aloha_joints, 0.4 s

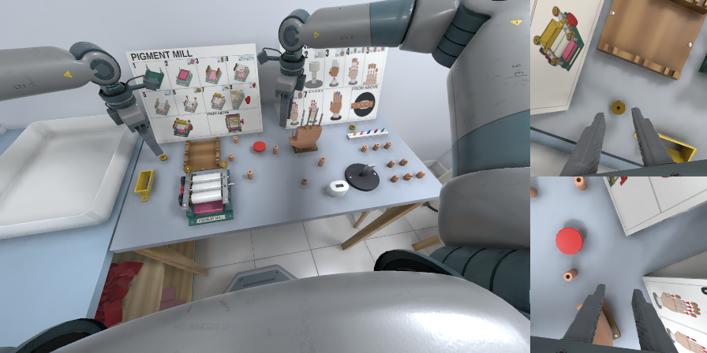R joints 107 34 -108 94 -77 80 -1, 645 -187 91, 1 1 -100, 85 -53 0, 40. L joints 105 45 -109 101 -81 80 -9, 616 273 63, 0 0 -100, -88 -47 0, 40. Torso joints 605. Camera 128 -14 499, 56 -11 -82, -19 -98 0
[1.836, 0.784, -1.896, 1.758, -1.415, 1.404, -0.150, 0.31, 1.865, 0.589, -1.885, 1.644, -1.341, 1.400, -0.017, 0.32, 0.605]

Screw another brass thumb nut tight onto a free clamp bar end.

[1.833, 0.781, -1.895, 1.757, -1.416, 1.399, -0.116, 0.31, 1.844, 0.812, -1.872, 1.633, -1.391, 1.452, -0.955, 0.32, 0.604]
